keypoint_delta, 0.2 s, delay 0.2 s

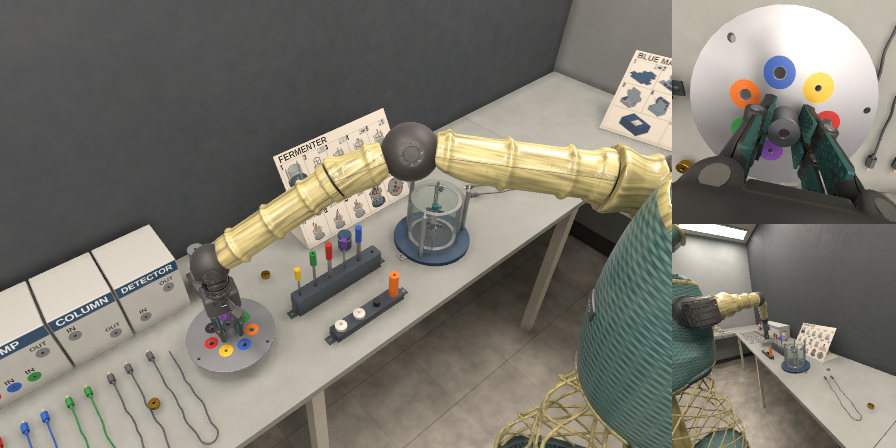R -294 1027 745, 0 100 1, -90 0 -44, 29. Base. Camera 1112, -2 68 73, 100 3 0

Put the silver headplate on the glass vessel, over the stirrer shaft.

R543407532473500489529500508 B500500500
